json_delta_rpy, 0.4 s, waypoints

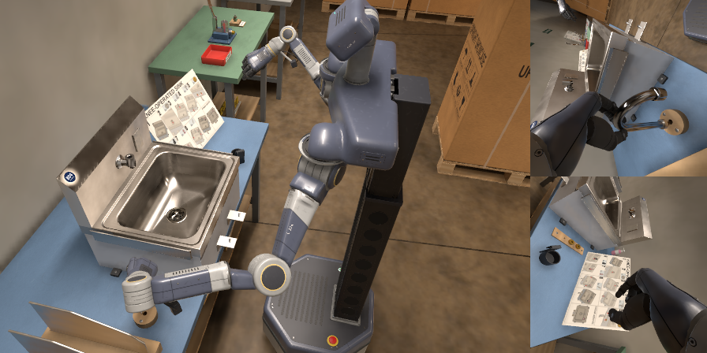R 461 -483 1072, 54 -19 -82, 47 88 10, 12, tips 15 28 124, 15 67 126, 7 43 74, -10 40 66, -22 39 60. L 533 474 939, 55 0 -84, 0 100 0, 8, tips 15 -34 124, 24 -57 125, 6 -57 125, -10 -41 56, -22 -41 51. Base. Camera 68 975 1927, 15 -71 -69, -97 -22 2

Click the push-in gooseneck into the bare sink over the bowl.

{"right": {"position": {"x": -0.4, "y": -0.2, "z": 0.1}, "thumb": {"thumb_x": -0.1, "thumb_y": 0.1, "thumb_z": 0.0}, "index": {"index_x": -0.1, "index_y": -0.5, "index_z": 0.0}, "middle": {"middle_x": 0.0, "middle_y": -0.1, "middle_z": -0.4}, "ring": {"ring_x": 0.0, "ring_y": 0.0, "ring_z": -0.6}, "little": {"little_x": 0.2, "little_y": 0.0, "little_z": 0.0}}, "left": {"position": {"x": 4.4, "y": -3.2, "z": 50.7}, "rotation": {"roll": -0.2, "pitch": 0.5, "yaw": 0.0}, "grip": 0.00, "thumb": {"thumb_x": 2.1, "thumb_y": -20.2, "thumb_z": -7.1}, "index": {"index_x": -2.0, "index_y": 10.5, "index_z": -3.5}, "middle": {"middle_x": -1.0, "middle_y": 8.5, "middle_z": -4.0}, "ring": {"ring_x": -1.0, "ring_y": -1.2, "ring_z": -0.4}, "little": {"little_x": 0.3, "little_y": -0.1, "little_z": -0.3}}, "base": {"forward": 0.1, "left": 0.0, "turn_left": 0.0}}
